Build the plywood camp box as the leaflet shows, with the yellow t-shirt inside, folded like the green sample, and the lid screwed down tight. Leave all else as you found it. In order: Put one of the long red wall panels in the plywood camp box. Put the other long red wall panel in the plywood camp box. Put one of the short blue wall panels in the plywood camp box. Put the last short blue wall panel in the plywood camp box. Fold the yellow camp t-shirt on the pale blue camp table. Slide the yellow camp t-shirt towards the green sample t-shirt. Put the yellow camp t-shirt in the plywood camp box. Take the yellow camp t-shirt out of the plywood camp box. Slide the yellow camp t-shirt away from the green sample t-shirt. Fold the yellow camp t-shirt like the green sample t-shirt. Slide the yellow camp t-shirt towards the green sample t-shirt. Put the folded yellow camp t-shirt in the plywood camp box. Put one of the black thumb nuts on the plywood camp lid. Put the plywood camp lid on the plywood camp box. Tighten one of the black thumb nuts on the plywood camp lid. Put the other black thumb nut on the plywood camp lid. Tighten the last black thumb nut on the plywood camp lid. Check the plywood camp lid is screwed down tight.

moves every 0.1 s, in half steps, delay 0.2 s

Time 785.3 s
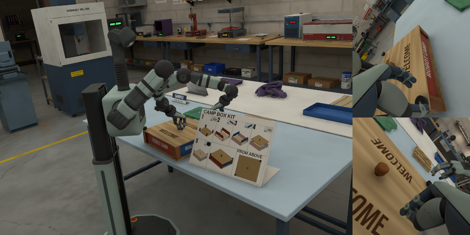C520 R488668664500600500586500551000t508540599i518533602m501544605r491536549e478572607 L543666682500600500594500466044t512489604i520432605m505432606r491466555e500600692

Rr500499501 L496498500500398498500
Rt500499501r500499502 L496498498500396498500
Rr500499503 L496498498500398500500
Rm500498499 L496498500500398500500
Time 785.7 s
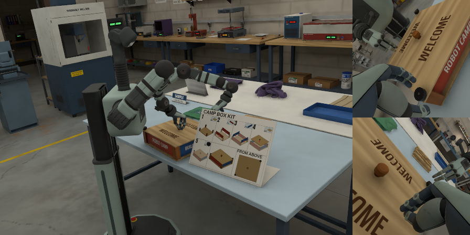C520 R489668665500600500586500551000t509536600i519539605m504544605r491536548e478572607 L543666683501600500591499542046t512490604i520432605m505431605r491466555e499596707

L498498500500398500500
Rt500500501 L498498498500396500500
L498500498500396498500e457476578
Rt500501500 L498498496500398498500
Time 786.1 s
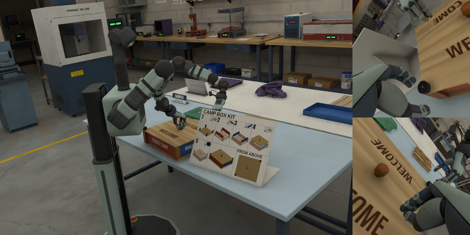C520 R488668665500600500586500551000t509536601i519540605m504544605r491535551e478572607 L543666683500600500536500593046t512490604i520432605m505431605r491466555e493588724

L498498498500398500500
L500498496500398500500
L500500496502396498500
L500498498502396498500
